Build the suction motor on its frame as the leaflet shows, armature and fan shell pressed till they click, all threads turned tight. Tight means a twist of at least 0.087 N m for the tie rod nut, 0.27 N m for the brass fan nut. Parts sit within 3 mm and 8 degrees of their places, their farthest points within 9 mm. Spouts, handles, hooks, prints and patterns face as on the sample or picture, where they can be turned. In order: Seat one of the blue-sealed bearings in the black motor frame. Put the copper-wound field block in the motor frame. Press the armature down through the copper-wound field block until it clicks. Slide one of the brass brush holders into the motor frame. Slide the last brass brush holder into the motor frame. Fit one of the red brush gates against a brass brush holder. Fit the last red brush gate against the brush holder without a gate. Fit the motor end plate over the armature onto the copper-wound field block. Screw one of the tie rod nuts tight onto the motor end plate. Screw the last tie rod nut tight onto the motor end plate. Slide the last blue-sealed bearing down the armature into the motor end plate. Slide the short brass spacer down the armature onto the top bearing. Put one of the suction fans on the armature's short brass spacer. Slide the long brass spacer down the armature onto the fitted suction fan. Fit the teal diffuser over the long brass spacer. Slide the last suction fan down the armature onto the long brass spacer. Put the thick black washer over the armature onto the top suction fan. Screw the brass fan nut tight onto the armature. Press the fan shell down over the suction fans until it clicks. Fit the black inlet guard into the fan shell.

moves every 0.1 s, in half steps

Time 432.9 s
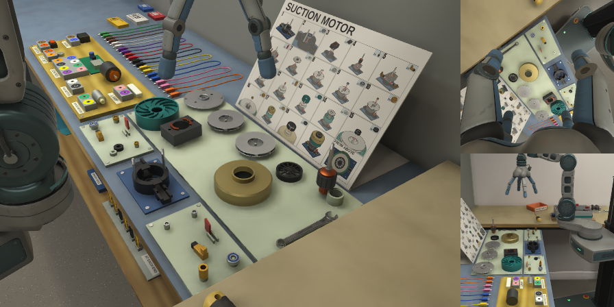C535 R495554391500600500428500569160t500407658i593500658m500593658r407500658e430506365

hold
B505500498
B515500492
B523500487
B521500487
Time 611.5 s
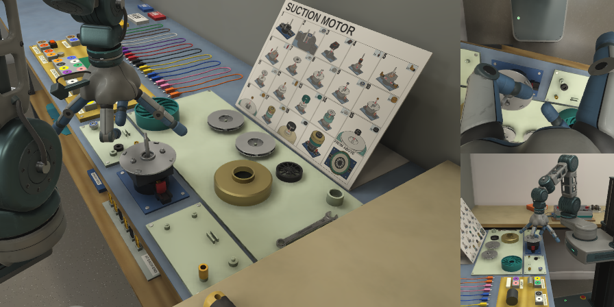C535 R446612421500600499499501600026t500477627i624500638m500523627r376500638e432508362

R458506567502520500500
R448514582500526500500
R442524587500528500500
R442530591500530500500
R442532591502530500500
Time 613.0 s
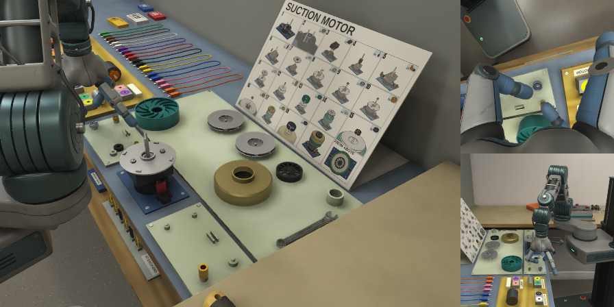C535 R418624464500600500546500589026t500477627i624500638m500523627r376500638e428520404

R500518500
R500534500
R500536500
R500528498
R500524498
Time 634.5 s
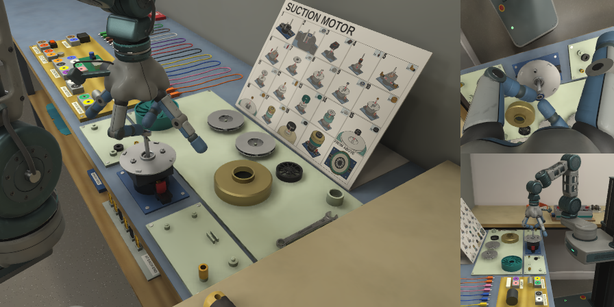C535 R460605411499600500546500589012t500485628i625500638m500515628r376500638e431508354

hold
R501502504
R501502504
hold
hold
hold
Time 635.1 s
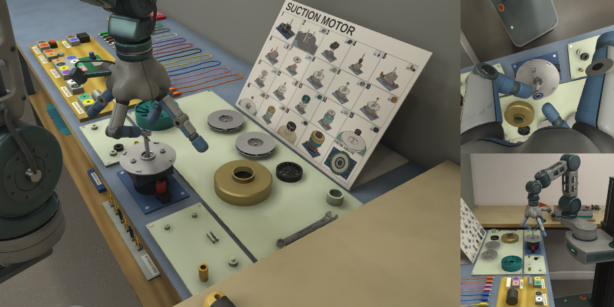C535 R460605412499600500546500589030t500476628i625500638m500525628r376500638e432508355

R500502500496500501500t500501499i499500501m500498499r501500501
R500502500489500506500t500503498i496500504m500496497r503500502
R502502500482500511500t500501499i499500501m500498498r501500501
R502504502475500513500t500500501i500500499m500499500r499500499
R500506502473500515500t500499501m500501501
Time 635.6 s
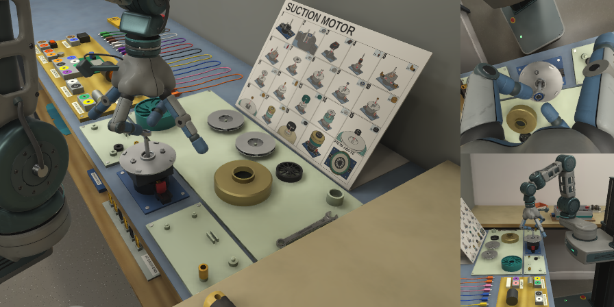C535 R460606412491599485545517588026t500477627i623500639m500522626r376500639e436509363

R500506502472500517500
R500504500475500515500
R500504500480500510500
R500504500489500506500
hold
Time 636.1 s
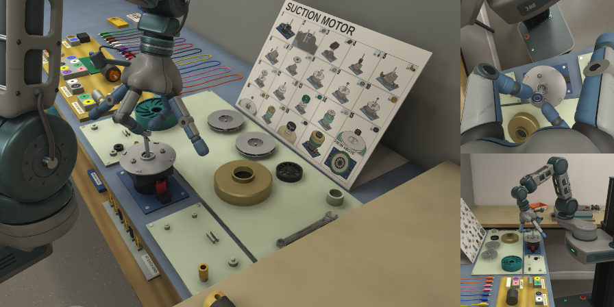C535 R460607412482593469543536583027t500477627i624500638m500523627r376500638e443511376

hold
hold
Rt500505500m500496501
hold
Rt500505500m500495500
Rt500505500m500495500
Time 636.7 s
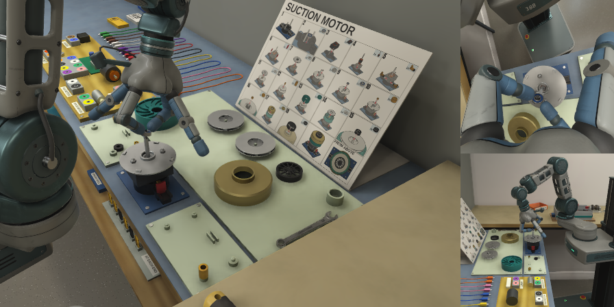C535 R460607412481593469542536583020t500481627i624500638m500520628r376500638e443511376

Rt500505500m500495500
Rt500505500m500495500
Rm500501500
Rt500502497i499500501m500497496r501500501
Ri498500502m500496496r503500503
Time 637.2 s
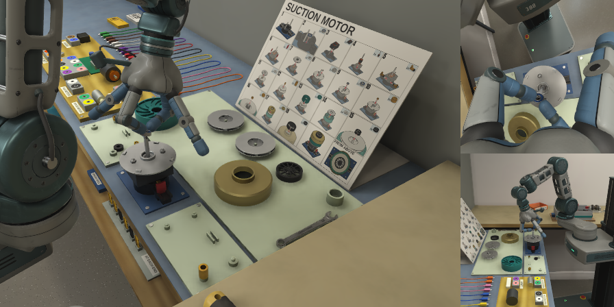C535 R460607411481593469542536583013t500486628i624500638m500517628r376500638e443511376

Rt500502497i497500503m500494496r504500503
Rt500503498i496500503r504500504
Ri496500503r504500504
Rt500504497i496500503m500494496r507500505
Ri493500505r504500503
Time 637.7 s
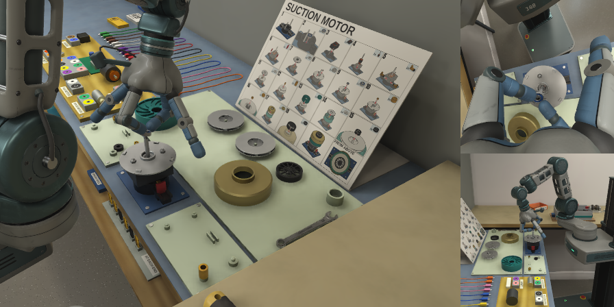C535 R460607412481593469542536583013t500485628i618500643m500516627r383500645e443511376

R500500500503500496500t500505496i493500505m500493495r503500502
R498500500507500495500i494500505r506500504
R498500498514500492500i495500504m500492494r507500505
R500500498518500489500t500506495i494500504m500491493r507500505
R500500498523500486500i498500501r506500503
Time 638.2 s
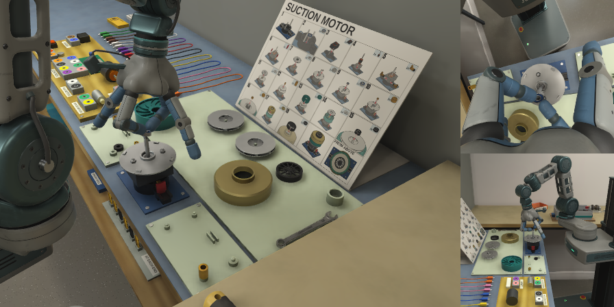C535 R460607412487596477544526586012t500486627i610500649m500517629r390500649e439510370

R500500500523500486500i498500501m500490491r504500502
R500500500523500486500i497500502m500489489r504500502
R500500500523500488500i495500503m500488488r503500502
R500500500518500489500m500487487r504500502
R500500500514500492500
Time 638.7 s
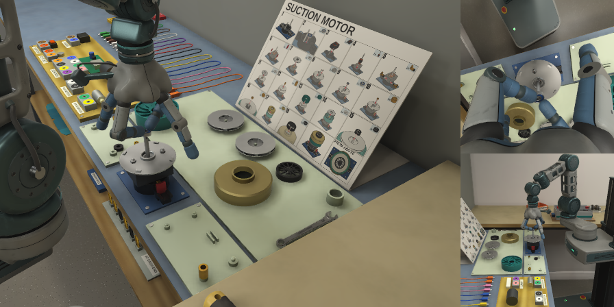C535 R460607412499600498546502589012t500486626i605500652m500517630r397500653e433508357

Rt500506496i496500502m500486485r504500502
hold
Ri496500502r504500502
Ri496500502m500486485
R500502500500500498500
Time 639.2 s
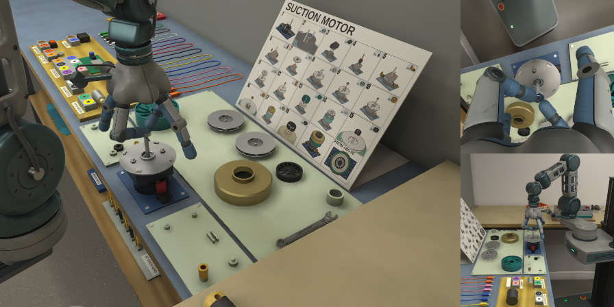C535 R460607412500600500546500589012t500486627i600500655m500517629r401500655e432508355

R500502500505500495500
R500504500508500491500
R500506498505500493500
R500510500
R500512502
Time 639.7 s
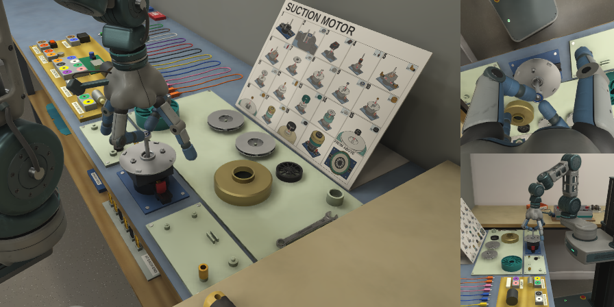C535 R461608412505600504546495589012t500485629i599500655m500516627r402500655e431508353

R500512500t500508493i498500500m500487489r501500501
R500512500
R500512500m500489491
R500512498
R500500500
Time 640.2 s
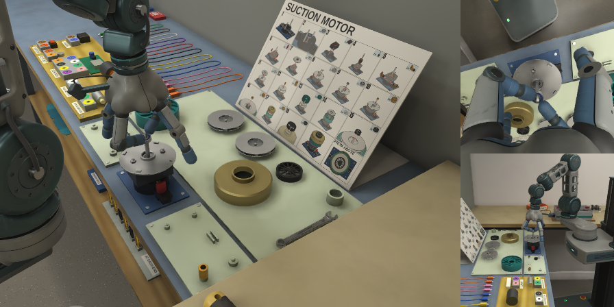C535 R461610412505600504546494589012t500484629i597500655m500516625r403500656e431508354

Rt500509492m500489493
hold
hold
hold
hold
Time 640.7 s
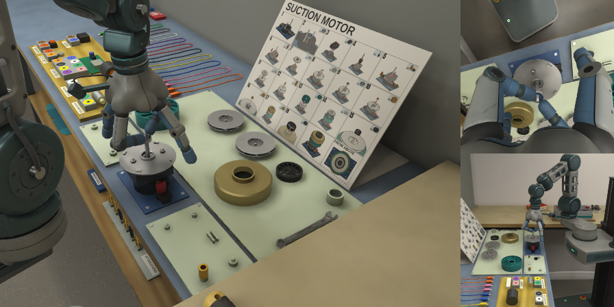C535 R461610412505600503546495589012t500485629i597500655m500516628r403500656e431508354

R500498498
R500494498
R500492500502500500500t500508492m500487488
hold
R500500498
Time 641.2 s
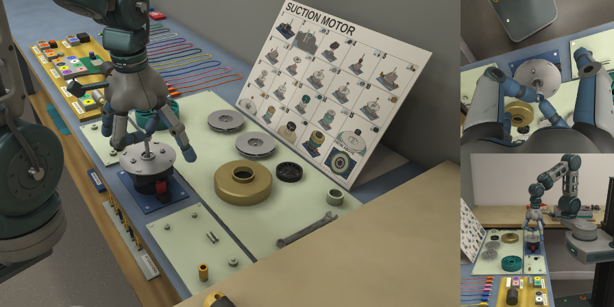C535 R461609412504600504546494589012t500486626i597500655m500517630r403500656e431508353

R500506498t500506495m500486486
R500512498
R500514498
R500514498
R500500500t500506497m500486485
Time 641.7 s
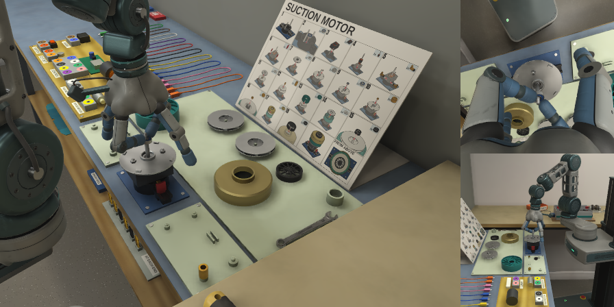C535 R461611412505600504546494589012t500486626i597500655m500517630r403500656e431508354

hold
hold
hold
hold
R500498498
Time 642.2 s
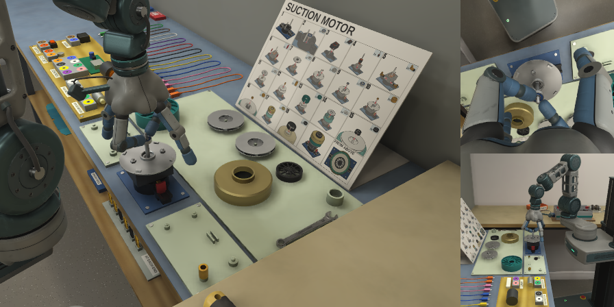C535 R461611412504600504546494589012t500485629i597500655m500516629r403500656e431508354

Rt500507493
R500496498
R500492498
hold
R502496500
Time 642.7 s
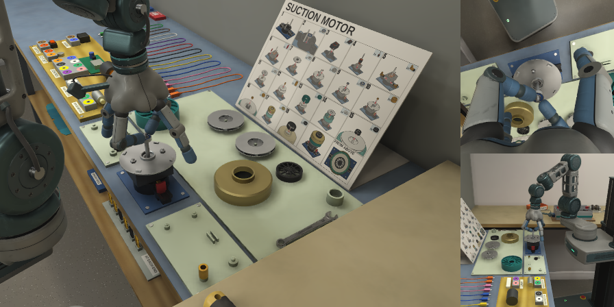C535 R461610412504600504546494589012t500485628i597500655m500516629r403500656e431508353

R502502500
R502508500
R500512500
R500512500
R500512498
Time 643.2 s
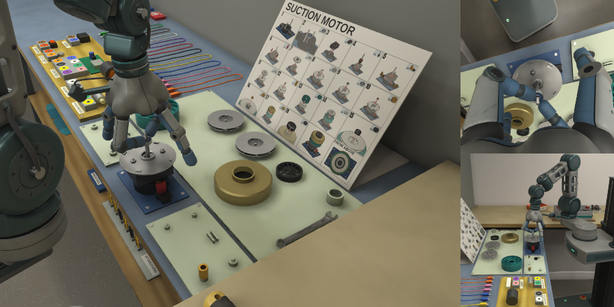C535 R461611412505600504546494589012t500484629i597500655m500516627r403500656e431508355

R500512498
R500514498
R500514498
R500514498
R500512498
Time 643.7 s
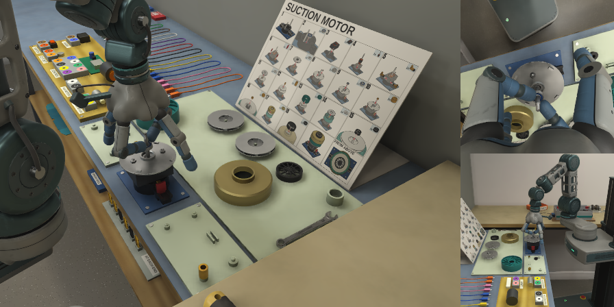C535 R461614412505600504546494589012t500484629i597500655m500516627r403500656e432508356

R500512498t500508493m500488489
R500512498
R500512498
R500512498
R500510498
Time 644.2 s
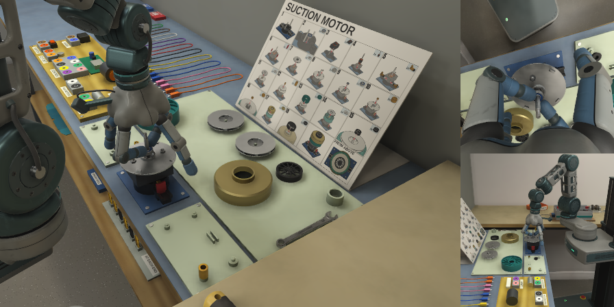C535 R461617412504600504546494589012t500485629i597500655m500516627r403500656e433508358

hold
hold
R500500500
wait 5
R500500498t500505496m500494495
Rt500500499m500500499
Rt500498500m500502500
Rt500495500m500504500
Rt500492500i508500496m500507500r492500496
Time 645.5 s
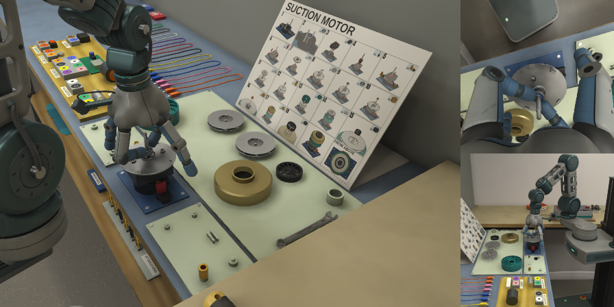C535 R461617412504600504546494589016t500483628i597500655m500518627r403500656e433508358

Rt500494499i513500493m500505500r485500491
Rt500497499i520500489r482500488
Ri515500491r483500489
Ri514500490r489500492
R500498500i509500493r492500494
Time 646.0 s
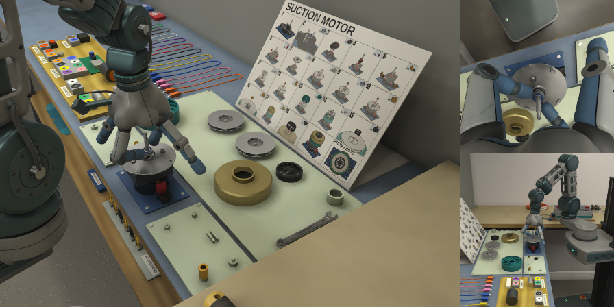C535 R461617412504600504546494589026t500477627i616500645m500522627r383500644e433508358

R500492500497500504500i507500494r495500495
R500484502493500507500
R500472502492500509500
R500456500
R500456498r499500499
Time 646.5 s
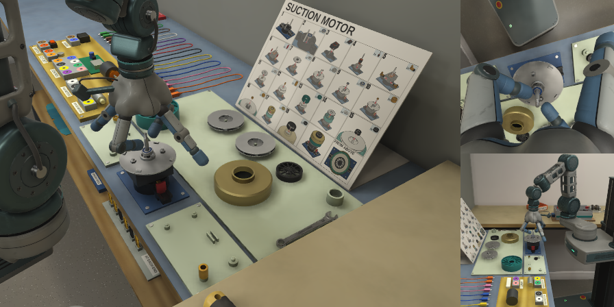C535 R461611412500600500546500589026t500477627i624500638m500522627r377500639e433508357

R498476498
hold
hold
hold
Rt500497511i494500505m500493503r506500505
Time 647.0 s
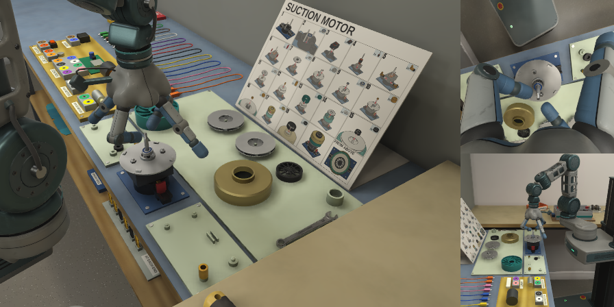C535 R460608412500600500546500589026t500477628i624500638m500522627r376500638e432508356

Ri483500513m500500505r518500514
Rt500495511i487500510m500501506r513500511
Rt500492511i481500512m500506507r519500512
Rt500490510i480500511m500505506r520500511
Rt500489510i480500510m500505506r520500510
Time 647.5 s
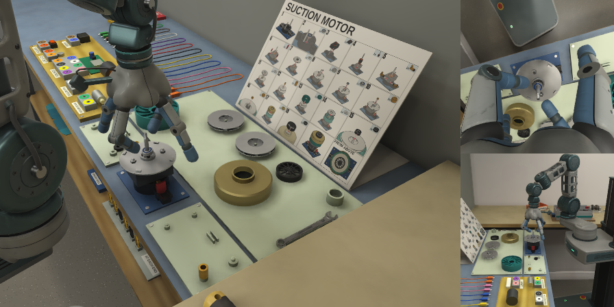C535 R460608412500600500546500589040t500466647i599500655m500525636r401500656e432508356

Rt500488509i479500509m500505506r521500509
Rt500488508i479500507m500505506r521500507
Rt500488506i478500506m500505505r522500506
Ri478500505m500505505r522500505
Ri478500503m500505505r522500503
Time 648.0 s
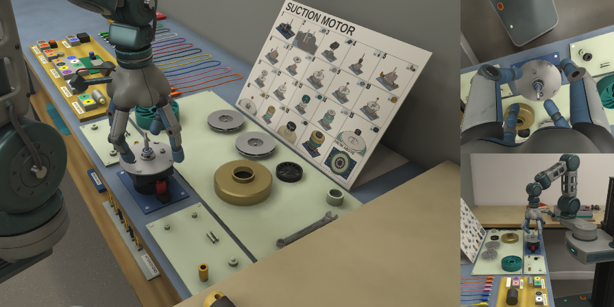C535 R460608412500600500546500589062t500450657i572500665m500531644r428500665e432508356

Ri478500502m500505505r522500502
Rt500511500i503500498m500492502r497500498
Rt500513505i493500499m500492503r505500499
Ri478500498r522500498
Rt500513503i478500499m500492502r522500499
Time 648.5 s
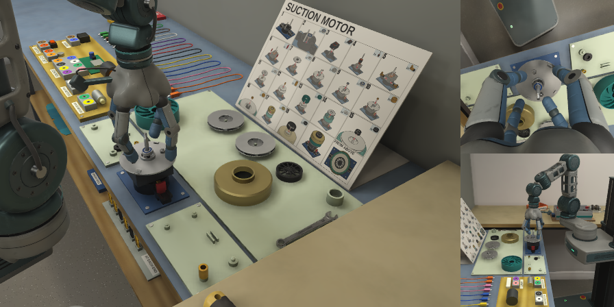C535 R460608412500600500546500589047t500461662i547500665m500527649r452500666e432508356

Rt500520499i478500497m500492502r522500498
Rt500522497i479500495m500492502r521500495
Rt500519496i480500495m500492501r521500495
Ri483500496m500492501r519500494
Ri486500496m500492500r515500495
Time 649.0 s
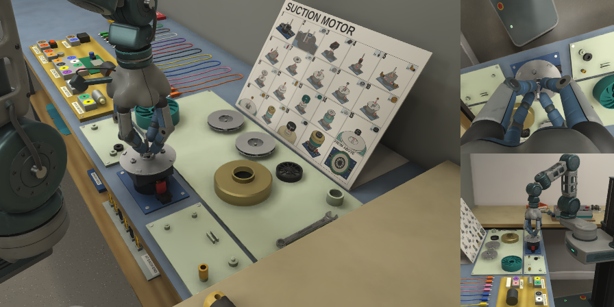C535 R460608412500600500546500589011t500486658i521500660m500516651r479500661e432508356

Rm500492500r509500497
Rm500492500
R500500500t500501500m500492500
Ri498500499m500492500
Rt500502499i496500499m500492499
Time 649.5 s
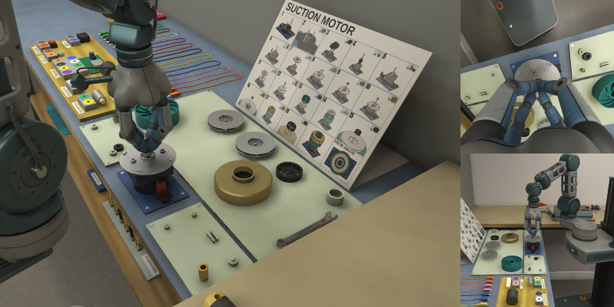C535 R461608413500600501546499589004t500487658i513500658m500511655r487500658e432508356

R498508498t500503498i498500499m500492499
R498516500t500504498i497500499m500492499
R498520500t500505498i497500499
R500520498t500505498i496500499m500493500r502500499
R498522498m500495500r503500499
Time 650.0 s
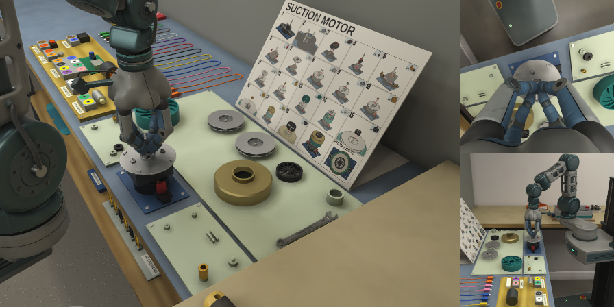C535 R461609413500600501546499589003t500488658i511500658m500509658r487500658e433508357

R498530498
R498536498t500501500i500500499m500504499r502500499
R500540498i501500499m500509500r503500499
R500540498r504500498
R500536498t500501501i502500500m500509501r505500499
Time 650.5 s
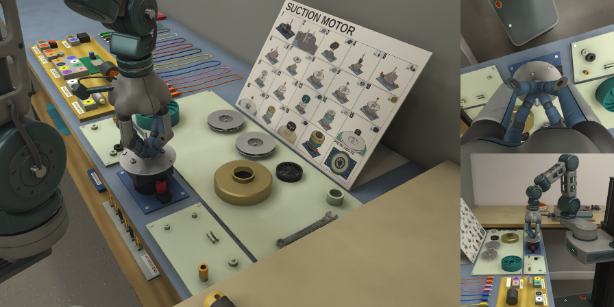C535 R460612412500600501546499589006t500489657i512500656m500514657r488500657e433508358

Ri502500502m500505501
R500532500t500500502i502500503m500500501
hold
hold
Rt500497500i500500501m500495499r499500501
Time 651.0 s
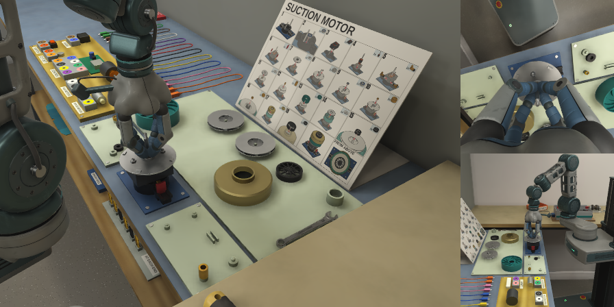C535 R460612412500600501546499589007t500490658i512500657m500516658r489500657e433508358

Rt500496499m500495499
Rt500495499m500491498r498500501
Rt500495500i501500502m500489497r497500502
R500528500t500488500i532500509m500496496r466500510
R500518498t500487496i593500496m500502489r403500494
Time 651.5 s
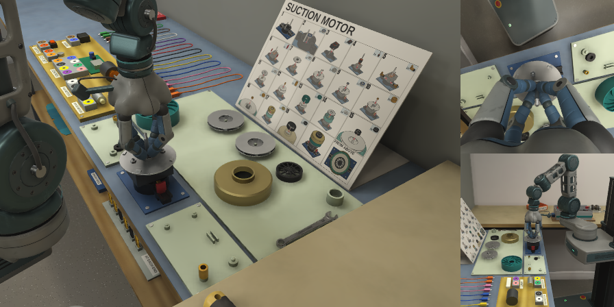C535 R461612413501600501546499589011t500483656i511500657m500514659r489500657e433508358

R500504498t500502489i602500490m500485477r398500490
R496488501t500512487i594500493m500481476r423500487
R495472503t500512492i547500486m500485485r475500489
R496458497t500503496i507500496m500491490r500500499
R499458496t500500498i499500500r505500503
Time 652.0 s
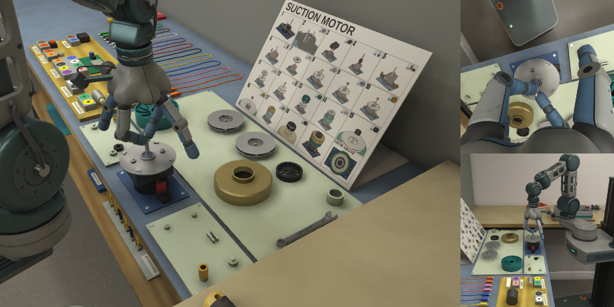C535 R461606413500600500546500589002t500487644i603500653m500508643r398500653e432508356

R499474496t500501494i496500502m500490485r505500503
R499490496t500521471i495500502m500477459r505500503
Rt500502485i516500490m500509489r481500487
Rt500490490m500522498
Rm500521502
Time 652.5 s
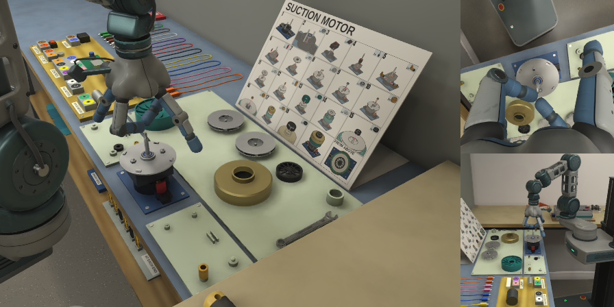C535 R460604412500600500546500589009t500485629i614500647m500513628r385500645e431507354

Rt500490498i510500492m500514501r491500493
Ri507500494r495500497
Ri506500494r497500498
R500500502t500503500i504500496m500497499r496500497
R499492504500498500500t500502499i501500499m500497498r499500499
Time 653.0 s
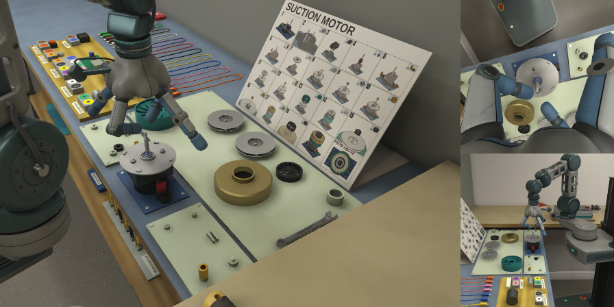C535 R460604413500600500546500589022t500479627i623500639m500521627r377500640e431507354

R497482506500496500500t500503500i502500499m500497500r498500498
R494484511500492500500t500501499i500500501m500498499r499500499
R490492520500486500500t500501501i501500499m500499501
R481506537498474500500t500501499i499500501m500499499r501500500
R471516555500462500500t500500501i500500499m500500501r499500500
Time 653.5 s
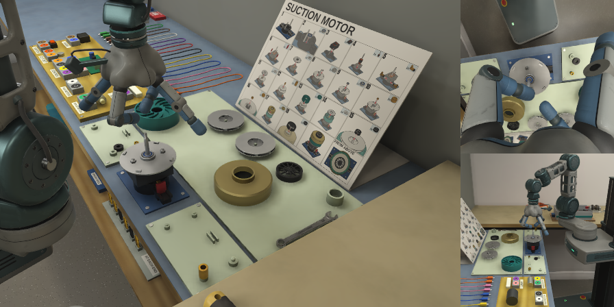C535 R457602419500600500532500595018t500481627i624500638m500518627r377500639e432507356

R461524576500448500500
R454526589500438500500
R451528596500432500500
R450530598500432500500
R450530598502432500500
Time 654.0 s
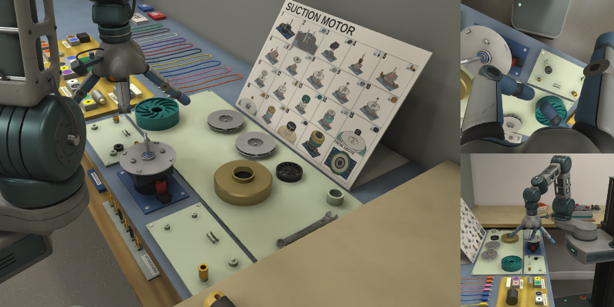C535 R446608440500600499480501598019t500481628i624500638m500519628r376500638e436509378

R448530598502432500500
R449530596502432500500
R451530594502434500500e490532592
R457534585502440500500
R464540568502450500500
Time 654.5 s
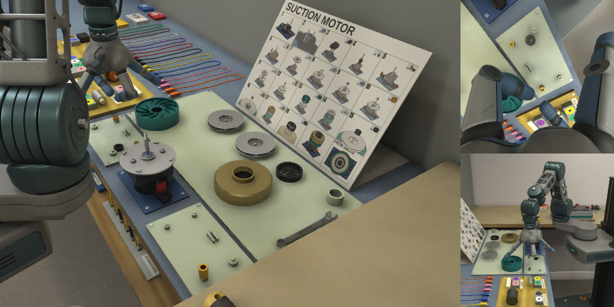C535 R432618467500600499424500566019t500481628i624500638m500519628r376500638e434516403

R477540544502468500500
R490536522502486500500
R497520506
R500508502
hold
